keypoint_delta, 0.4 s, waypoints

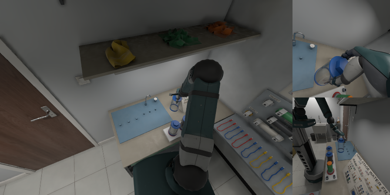R 266 745 638, 0 100 0, 23 0 97, 72, tips 16 5 125, 24 92 126, 6 92 126. Base. Head -10 49. Camera 1078, 0 75 66, 100 0 0

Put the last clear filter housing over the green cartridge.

R650478459484500519515501476t502533496i499483500m500483498 B500500500
